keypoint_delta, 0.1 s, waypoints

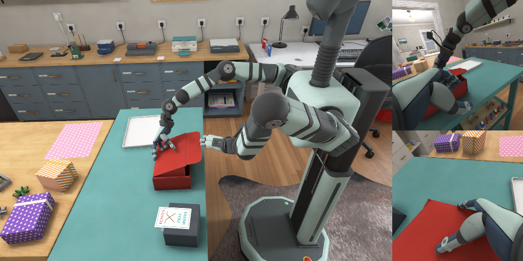R -157 685 747, 36 59 -72, -85 53 1, 81, tips 13 -11 103, 21 91 104, 8 101 102, -8 34 56. L 45 660 786, -5 71 70, 96 22 -15, 45, tips 12 -10 104, 17 -68 105, 3 -68 105, -9 -66 102. Base. Camera 788, -2 60 80, 100 4 0

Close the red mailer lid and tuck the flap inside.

R503504498499499500508497500t500501501i499498501m496481504 L495512498498503500490496502t501500500i500501500m500500500r496491500 B500500500
